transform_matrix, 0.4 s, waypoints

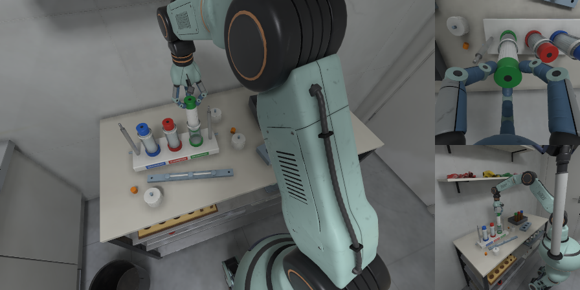R 556 109 281, 0 -1 -100, 55 83 -1, 36, tips 0 -26 146, 24 14 146, -21 12 146. Base. Head -19 55. Camera 38 186 747, 54 -19 -82, -33 -95 0
matrix: -0.834 0.552 -0.003 0.556 0.552 0.834 -0.013 0.109 -0.005 -0.013 -1.000 0.281; gripper: 0.036; thumb: 0.000 -0.026 0.146; index: 0.024 0.014 0.146; middle: -0.021 0.012 0.146
base: 0.000 0.000 0.000
head: -0.333 0.961

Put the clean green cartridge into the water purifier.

matrix: -0.834 0.552 -0.001 0.556 0.552 0.833 -0.013 0.109 -0.006 -0.012 -1.000 0.217; gripper: 0.022; thumb: 0.000 -0.016 0.142; index: 0.013 0.007 0.142; middle: -0.010 0.004 0.141
